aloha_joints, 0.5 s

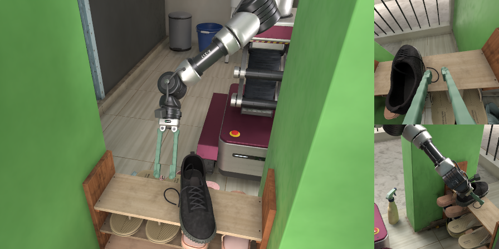R joints 5 99 -53 57 -48 -50 -103, 762 -273 452, 67 8 -74, 10 -99 -1, 26. Torso joints 15. Camera 1338 -84 1017, -82 -18 -55, -22 98 1
[0.092, 1.730, -0.924, 0.998, -0.833, -0.878, -1.795, 0.27, 0.015]

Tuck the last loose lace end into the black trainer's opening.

[0.104, 1.757, -0.921, 0.943, -0.836, -0.844, -1.774, 0.27, 0.015]
